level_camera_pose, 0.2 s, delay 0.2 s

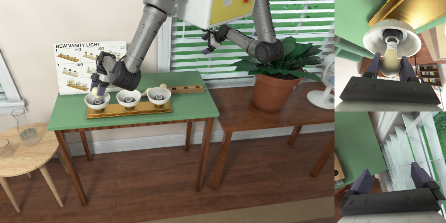R 249 644 1460, -60 67 44, 4 -53 85, 94. L -353 733 1060, -34 86 -38, 75 0 -66, 46. Base. Camera 874, 1 63 78, 100 -2 0
R562661615440567544504447585094 L412683515466586462575500434046 B500500500

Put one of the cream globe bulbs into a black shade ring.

L412687515466586462575501434037
